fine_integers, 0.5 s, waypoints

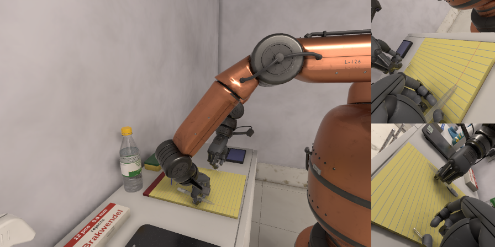R 495 54 28, 0 0 -100, 34 94 0, 7, tips 15 26 91, 15 53 92, 5 37 62, -9 34 56. L 509 221 6, 0 -1 -100, 22 97 -1, 2, tips 15 -28 91, 16 -48 92, 6 -36 62, -8 -34 55. Camera 350 711 425, 36 -88 -32, -93 -37 -3
49544,5362,2840,-5431,-30902,21,654,1465,2564,9058,1482,5296,9152,506,3660,6241,-863,3375,5554,50891,22116,582,3549,31186,-86,233,1455,-2751,9059,1556,-4847,9162,550,-3639,6206,-850,-3377,5535

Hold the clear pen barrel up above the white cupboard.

49543,5354,2839,-5431,-30902,22,630,1449,2590,9010,1472,5310,9157,480,3665,6199,-865,3375,5564,50951,22122,411,3550,31185,-86,0,1458,-3057,8896,1548,-4449,9003,556,-3643,5666,-849,-3383,5100
